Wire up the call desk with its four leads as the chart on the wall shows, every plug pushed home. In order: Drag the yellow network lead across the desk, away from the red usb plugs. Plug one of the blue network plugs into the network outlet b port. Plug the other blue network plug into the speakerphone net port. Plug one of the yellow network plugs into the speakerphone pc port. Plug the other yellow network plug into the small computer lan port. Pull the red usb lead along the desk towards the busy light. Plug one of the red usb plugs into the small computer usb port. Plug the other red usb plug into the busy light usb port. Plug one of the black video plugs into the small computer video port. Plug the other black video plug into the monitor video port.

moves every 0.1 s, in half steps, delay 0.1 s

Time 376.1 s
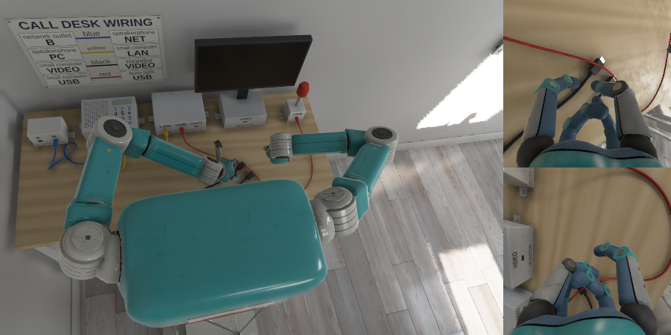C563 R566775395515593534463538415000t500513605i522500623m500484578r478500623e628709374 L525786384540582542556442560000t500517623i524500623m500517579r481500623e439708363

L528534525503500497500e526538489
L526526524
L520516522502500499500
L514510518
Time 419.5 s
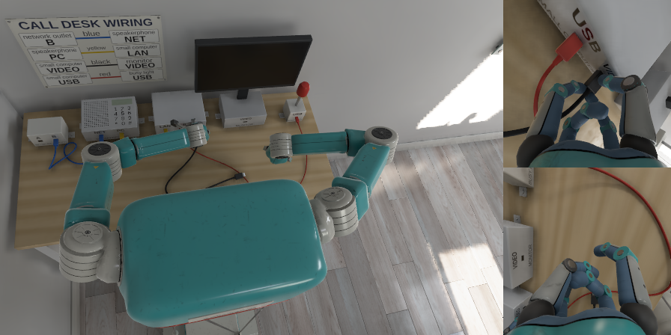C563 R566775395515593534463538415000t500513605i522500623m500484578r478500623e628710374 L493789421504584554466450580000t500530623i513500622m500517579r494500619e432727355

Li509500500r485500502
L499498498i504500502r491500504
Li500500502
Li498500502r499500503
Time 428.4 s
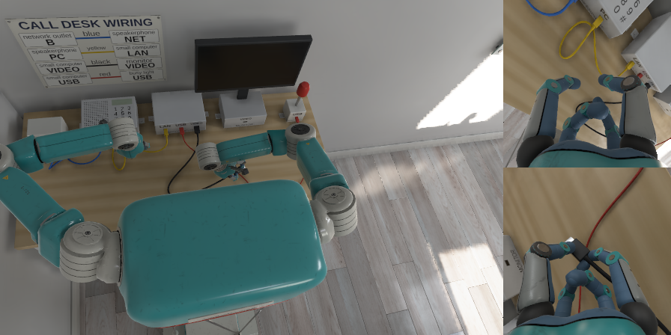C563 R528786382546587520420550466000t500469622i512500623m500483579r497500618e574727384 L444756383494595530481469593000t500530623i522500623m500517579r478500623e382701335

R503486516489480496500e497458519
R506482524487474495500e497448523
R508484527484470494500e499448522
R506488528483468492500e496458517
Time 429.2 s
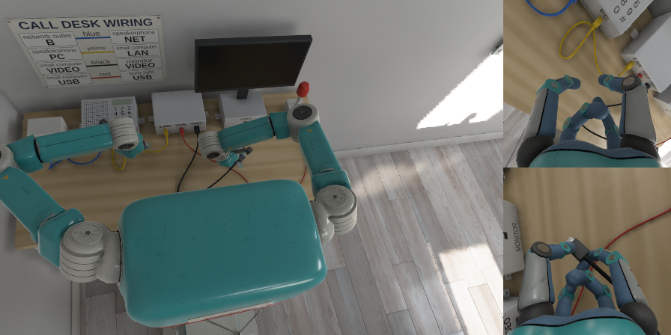C563 R530782392547586521444547431000t500469622i512500623m500483579r497500618e572711390 L444756383494595530481469593000t500530623i522500623m500517579r478500623e382701335

R505500526488468488500
R506500524489468485500
R505498526493468484500
R503500527497468484500
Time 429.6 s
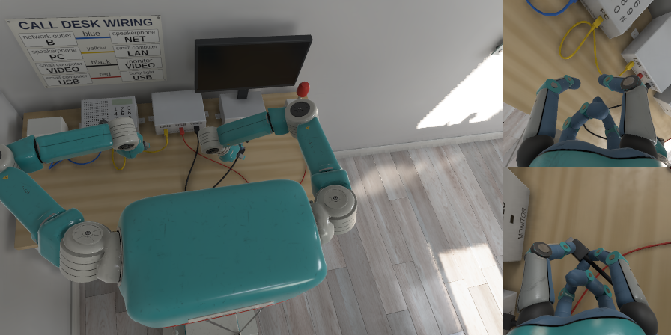C563 R531783398550583524467544416000t500469622i512500623m500483579r497500618e570708391 L444756383494595530481469593000t500530623i522500623m500517579r478500623e382701335

R504502524499470483500
R505504522503470481500
R505504522505468482500
R504508520508468483500
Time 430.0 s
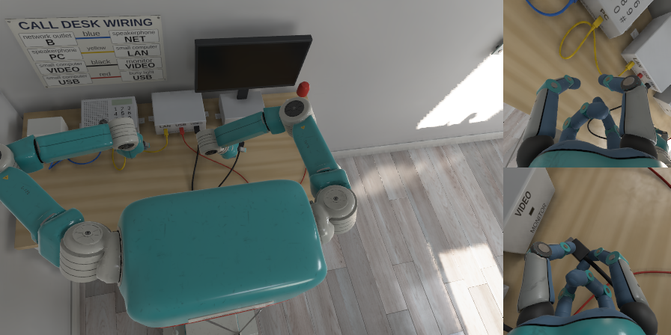C563 R532783404554576536494546411000t500469622i512500623m500483579r497500618e566706390 L444756383494595530481469593000t500530623i522500623m500517579r478500623e382701335

R504512518511470484500
R504516518513470485500
R503518516513470485500
R504518514512474488500
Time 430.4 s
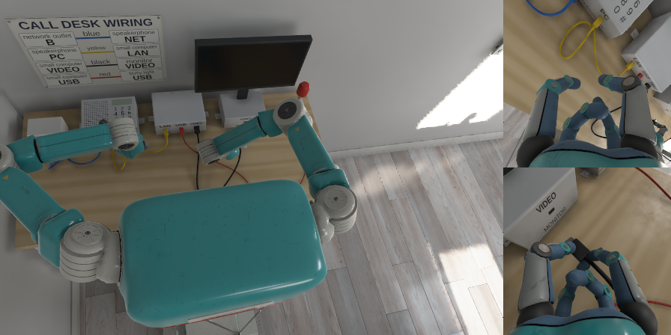C563 R533786409552567553520551416000t500469622i512500623m500483579r497500618e562707390 L444756383494595530481469593000t500530623i522500623m500517579r478500623e382701335

R504514509511478491500
R502506505506486493500
hold
hold
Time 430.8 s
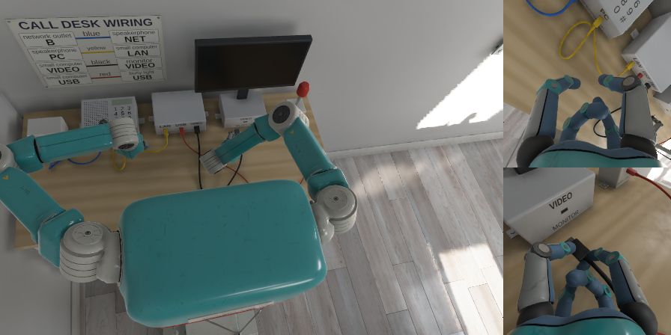C563 R533790412547559566537554425000t500470622i512500623m500483579r497500618e560709388 L444756383494595530481469593000t500530623i522500623m500517579r478500623e382701335

hold
R510498513503500501500
R521500528
R527500536503498501500
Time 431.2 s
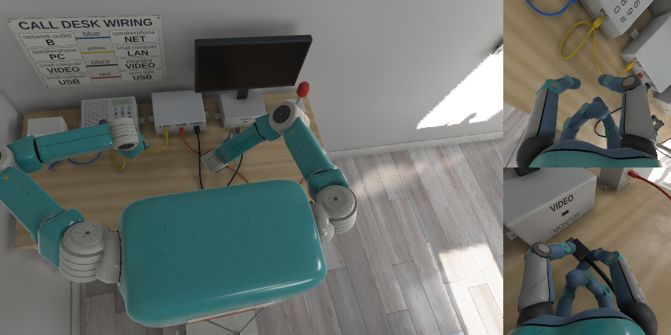C563 R535790414547558567537555426000t500470622i512500623m500483579r497500618e561708389 L444756383494595530481469593000t500530623i522500623m500517579r478500623e382701335

R525500537503498501500
R522500534503498501500
R522500530503498501500
R514498518
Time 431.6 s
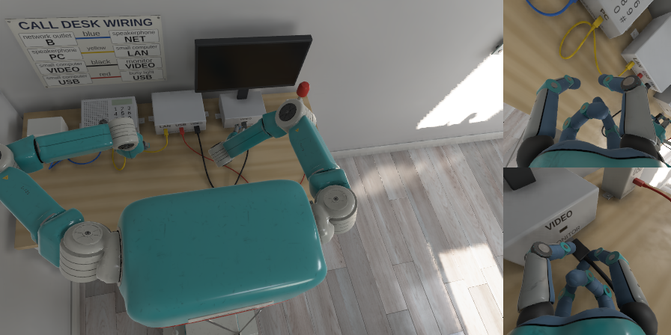C563 R540791422546557568538557427000t500470622i512500623m500483579r497500618e565707390 L444756383494595530481469593000t500530623i522500623m500517579r478500623e382701335

hold
hold
hold
R499498507502500505500
R496500515504498509500
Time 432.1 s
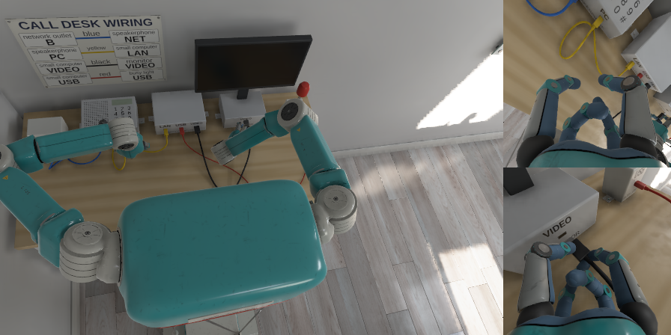C563 R541791424545557568538557427000t500470622i512500623m500483579r497500618e567707390 L444756383494595530481469593000t500530623i522500623m500517579r478500623e382701335

R497500512503500507500
R499498507500500504500
R500498504
R500496504
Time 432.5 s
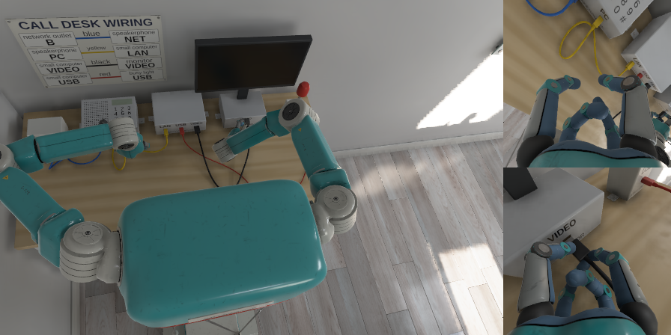C563 R540791427542558569535560428000t500470622i512500623m500483579r497500618e568707391 L444756383494595530481469593000t500530623i522500623m500517579r478500623e382701335

R500496504
R500496504
hold
R499496503503500501500
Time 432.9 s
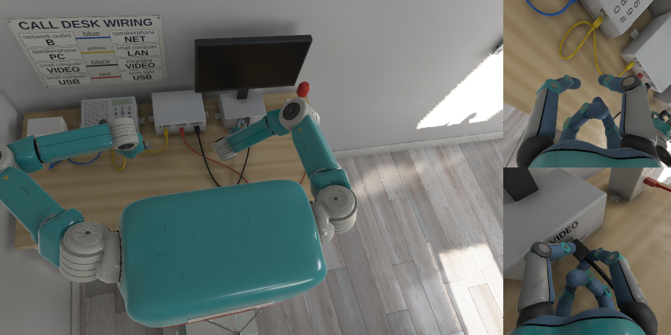C563 R540791428542559569535560428000t500470621i512500623m500483579r498500618e568707391 L444756383494595530481469593000t500530623i522500623m500517579r478500623e382701335

R500496504
hold
hold
R501494506499500507500
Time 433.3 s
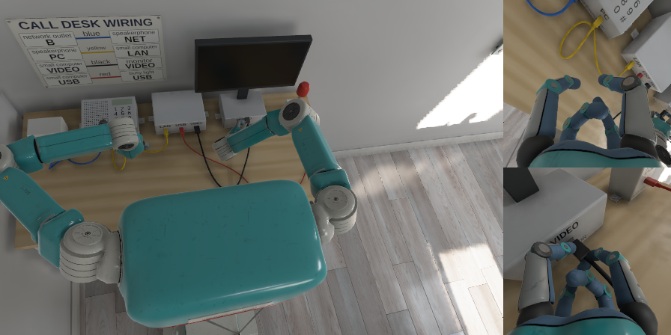C563 R540791428542558570535561429000t500470621i512500623m500483579r498500617e568707390 L444756383494595530481469593000t500530623i522500623m500517579r478500623e382701335

R500494509497500512500
R500494509501500497500
R498496510505498482500t500500502
R496498511503498488500t500501503
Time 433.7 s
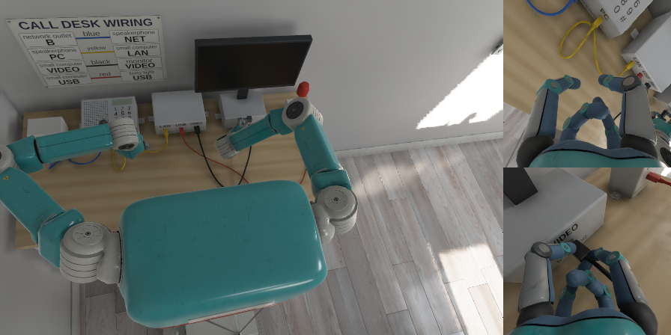C563 R540791428541560569533561428000t500470621i512500623m500483579r501500615e569706391 L444756383494595530481469593000t500530623i522500623m500517579r478500623e382701335

R496496511501500502500t500502504r512500491
R499496512499500507500t500504503
R497496512t500506501r511500492
R497498512t500507498
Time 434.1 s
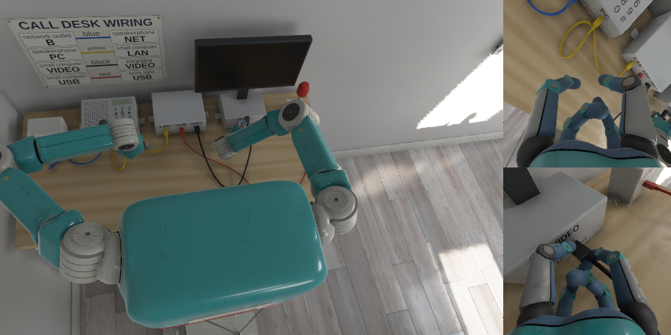C563 R540790429543558569535560428000t500469625i512500623m500483579r502500615e567707390 L444756383494595530481469593000t500530623i522500623m500517579r478500623e382701335

hold
hold
hold
R498504510501498497500
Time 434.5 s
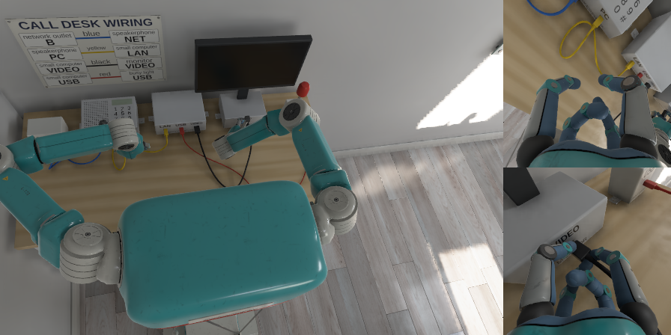C563 R540790429543558569535560428000t500470625i513500623m500483579r502500615e568707391 L444756383494595530481469593000t500530623i522500623m500517579r478500623e382701335

R496508506501498493500
R494508507500498496500
R495508509497498503500t500501497
R495508509495498509500t500502495
